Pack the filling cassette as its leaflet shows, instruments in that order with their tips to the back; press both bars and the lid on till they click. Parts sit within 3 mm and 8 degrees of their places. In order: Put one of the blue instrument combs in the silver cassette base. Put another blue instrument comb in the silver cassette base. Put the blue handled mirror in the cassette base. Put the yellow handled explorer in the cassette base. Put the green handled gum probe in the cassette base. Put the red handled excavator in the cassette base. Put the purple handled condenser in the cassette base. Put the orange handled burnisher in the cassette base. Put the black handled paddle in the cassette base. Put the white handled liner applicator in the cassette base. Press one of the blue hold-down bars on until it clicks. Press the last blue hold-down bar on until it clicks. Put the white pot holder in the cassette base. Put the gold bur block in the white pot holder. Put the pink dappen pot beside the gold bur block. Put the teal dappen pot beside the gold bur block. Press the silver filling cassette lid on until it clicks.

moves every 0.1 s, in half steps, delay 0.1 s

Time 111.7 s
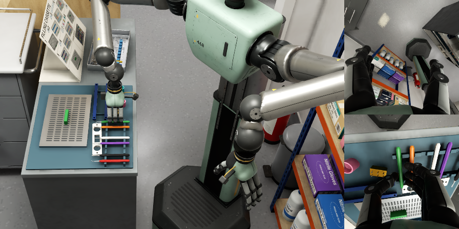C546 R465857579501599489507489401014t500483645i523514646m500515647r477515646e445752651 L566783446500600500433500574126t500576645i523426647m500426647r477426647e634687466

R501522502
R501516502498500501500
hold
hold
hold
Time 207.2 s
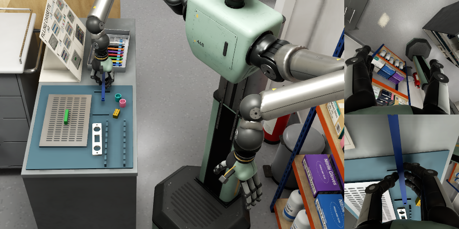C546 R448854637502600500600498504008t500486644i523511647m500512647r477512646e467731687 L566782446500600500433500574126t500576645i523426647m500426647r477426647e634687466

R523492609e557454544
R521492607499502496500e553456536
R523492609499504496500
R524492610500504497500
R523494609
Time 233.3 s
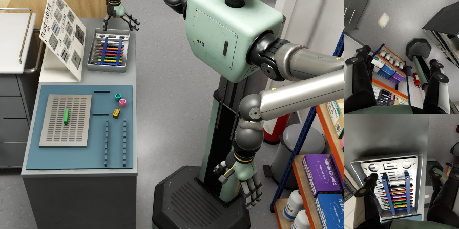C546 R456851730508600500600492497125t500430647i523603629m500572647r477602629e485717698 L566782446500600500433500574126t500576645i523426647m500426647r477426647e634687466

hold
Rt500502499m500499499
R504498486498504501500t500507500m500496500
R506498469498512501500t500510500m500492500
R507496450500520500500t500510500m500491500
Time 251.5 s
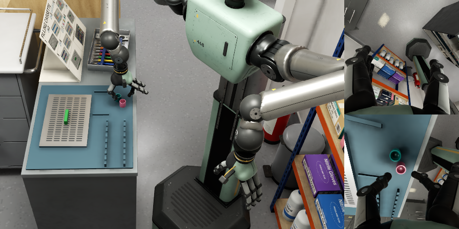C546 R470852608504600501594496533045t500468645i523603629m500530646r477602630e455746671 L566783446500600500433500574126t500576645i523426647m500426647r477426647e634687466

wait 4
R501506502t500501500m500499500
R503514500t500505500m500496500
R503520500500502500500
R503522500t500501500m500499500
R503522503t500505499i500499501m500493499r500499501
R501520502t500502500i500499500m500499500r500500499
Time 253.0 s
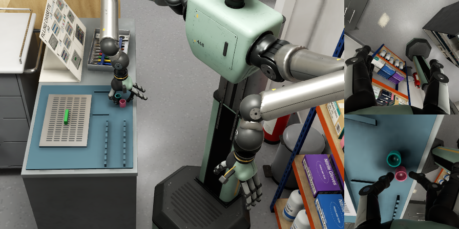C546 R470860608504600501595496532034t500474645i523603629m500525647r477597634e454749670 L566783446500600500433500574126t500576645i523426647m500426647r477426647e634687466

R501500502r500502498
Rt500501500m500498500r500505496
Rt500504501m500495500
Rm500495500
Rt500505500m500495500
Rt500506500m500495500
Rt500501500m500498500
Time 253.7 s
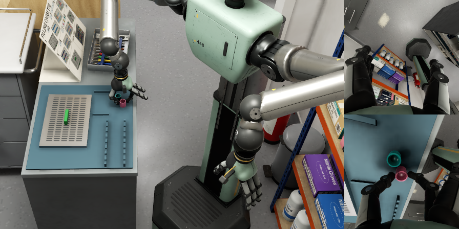C546 R470860608504600501595496532025t500477645i523603629m500520647r477601630e454749670 L566783446500600500433500574126t500576645i523426647m500426647r477426647e634687466

Rt500504498i500498502m500493497
Rt500509497i500494505m500486495r500497502
R503496500t500513495m500481492r500494505
R501484502i500494505r500492506
R500470503i500494505m500482493r500494504
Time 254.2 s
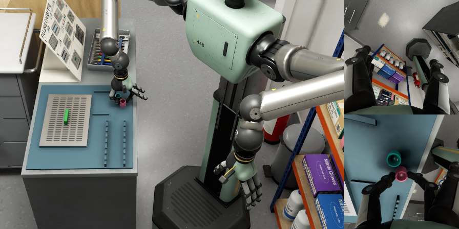C546 R471859608504600501595496532022t500479645i523598633m500518646r477595635e454749670 L566783446500600500433500574126t500576645i523426647m500426647r477426647e634687466

R501456510i500494505r500496503
R501448523i500493505
R499452545500498500500
R495464569500496500500
R495480590500496500500i500497502r500499500
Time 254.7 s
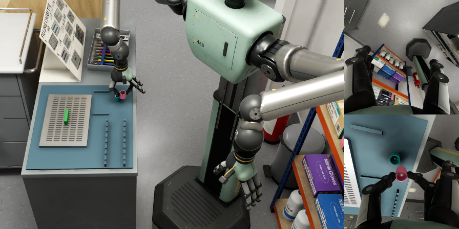C546 R470848615504600501594496533022t500479645i523589640m500518646r477589640e460738680 L566783445500600500433500574126t500576645i523426647m500426647r477426647e634687466

R495494603500496500500i500496502r500499500
R493500607500496500500e567436559
R491500609500496500500r500496502e572442552
R492500606498496501500i500496502r500494503e567442540
R495500606500494500500e562448531
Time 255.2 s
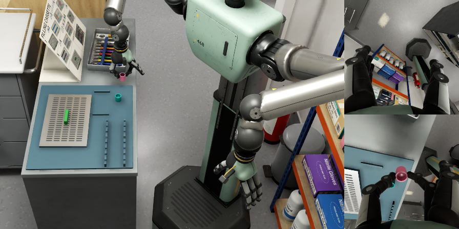C546 R468847643504600502593496537022t500479645i523585642m500518646r477586641e479721695 L566783446500600500433500574126t500576645i523426647m500426647r477426647e634687466

R493500607500494500500i500496502r500495503e556452524
R493500604i500497501r500495502e547458516
R493500607500496500500
R493500607500496500500i500497501
R493500607500496503500
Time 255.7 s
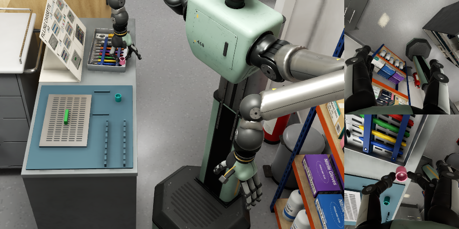C546 R466847671504600502591496541022t500479645i523580644m500518646r477578645e491710699 L566782446500600500433500574126t500576645i523426647m500426647r477426647e634687466

R495500606501496502500e526482507
R493500604500496500500
R493500604500496500500
R493500607500494500500
R493500607
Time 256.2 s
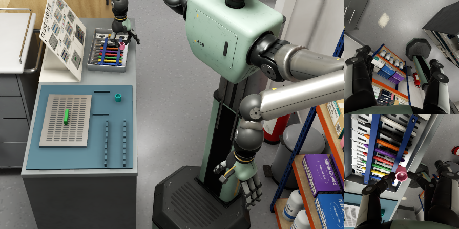C546 R463847700504600501590496544022t500479645i523578645m500518646r477578645e494707700 L566783446500600500433500574126t500576645i523426647m500426647r477426647e634687466

R493500604501496502500e500510503
R495500600501496502500e498516504
R496502589500496500500e491520502
R498506572
R499514545501498502500
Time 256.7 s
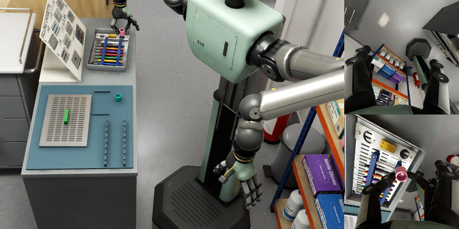C546 R461848726504600501588496548022t500479645i523578645m500518646r477578645e492712700 L566782446500600500433500574126t500576645i523426647m500426647r477426647e634687466

R501518523
R501512507
hold
hold
hold
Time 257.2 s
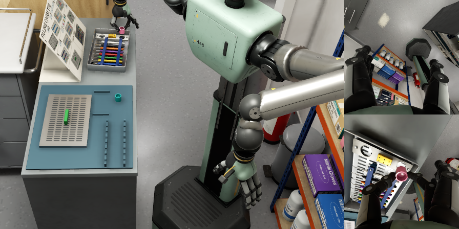C546 R461851731503600502587496548022t500479645i523578645m500518646r477578645e491715700 L566782446500600500433500574126t500576645i523426647m500426647r477426647e634687466

hold
hold
R504498499
hold
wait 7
R501508502499500498500
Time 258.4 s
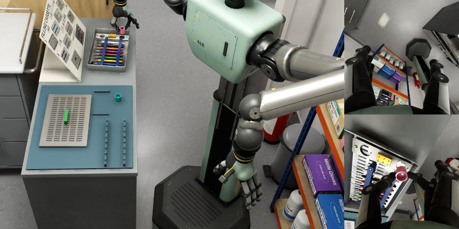C546 R461851731503600502588496548022t500479645i523578645m500518646r477578645e491714700 L566782446501600500433500574126t500576645i523426647m500426647r477426647e634687466

R500516500
R500524500
R500528500
R503528500502500499500
R503526500
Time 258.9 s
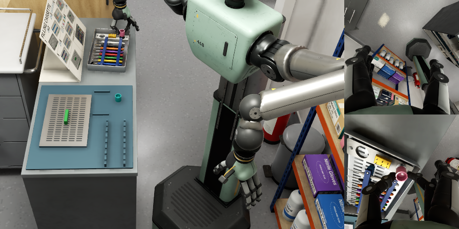C546 R461857731504600501587496548022t500479645i523578645m500518646r477578645e487720699 L566782446500600500433500574126t500576645i523426647m500426647r477426647e634687466

R503520500500500500500
R502514499
R503508500
hold
hold
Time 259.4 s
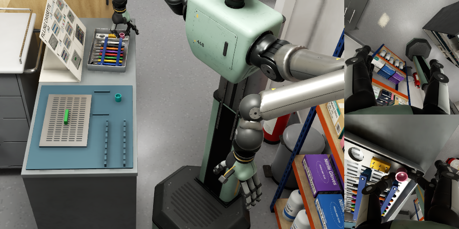C546 R461861731504600502587495548022t500479645i523578645m500518646r477578645e485723699 L566783446500600500433500574126t500576645i523426647m500426647r477426647e634687466

hold
Rt500509497m500486495
R503500500t500503499m500495499
Rt500499500m500501500
hold
Rt500499500
Rt500499500m500501500
Rt500497500m500503500
Rt500496500m500505500
hold
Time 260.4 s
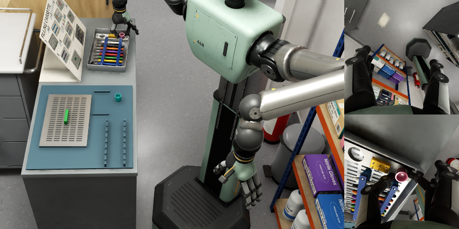C546 R461861731504600502587495548027t500476645i523578645m500520646r477578645e485723699 L566783446501600500433500574126t500576645i523426647m500426647r477426647e634687466

Rm500505500
R506496501m500506501
R504484499m500506501
R505472493m500506501
R505466478i500507497m500502500r500507497
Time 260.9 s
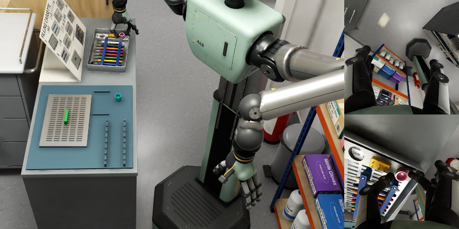C546 R461860731505600502587495548034t500474645i523578645m500525646r477578645e486721699 L566782446501600500433500574126t500576645i523426647m500426647r477426647e634687466

R504466458500502500500i500514493m500499500r500515492e526466507
R505476434500504500500i500514492r500516490
R504488414i500515489r500514490
R506494404500504500500i500510493r500511492
R506494398500506500500i500509493r500507495
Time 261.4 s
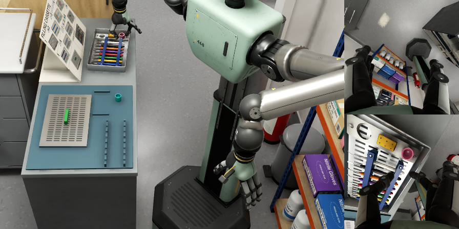C546 R462854714504600502588495547034t500473645i523595635m500525646r477595634e491713700 L566782446501600500433500574126t500576645i523426647m500426647r477426647e634687466

R507494396r500505496
R505494397498504501500i500503497e500500500
R507492396498506501500e497504500
R505492397e492512499
R507494396500504500500e485518497
